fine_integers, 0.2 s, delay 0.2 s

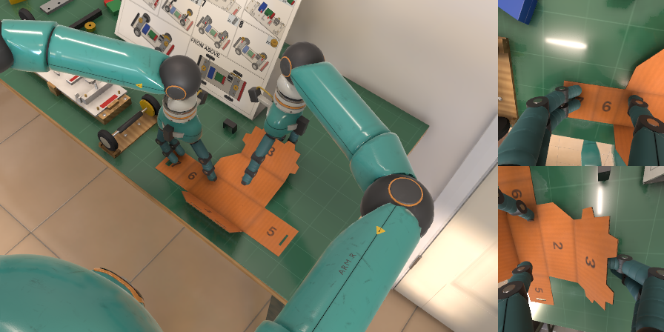R 565 -90 40, -18 9 -98, 95 -23 -20, 102, tips 0 -79 144, 12 28 130, -12 51 147. L 505 80 18, -1 6 -100, -16 -99 -6, 68, tips 0 78 144, 12 -7 147, -12 -8 147. Base. Camera 13 -244 869, 52 18 -84, 40 -92 5
56468,-9033,4033,-23277,-18236,1303,10161,0,-7932,14364,1151,2785,13038,-1152,5093,14661,50461,7960,1792,-30692,2471,184,6795,0,7755,14434,1151,-734,14657,-1152,-764,14699,0,0,0

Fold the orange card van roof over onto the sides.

54667,-8557,6789,-22904,-18030,926,10704,0,-7959,14328,1152,2693,13043,-1152,6205,14724,50366,8072,1100,-30472,2433,254,6602,0,7515,14544,1152,-773,14683,-1151,-793,14712,-1,1,0
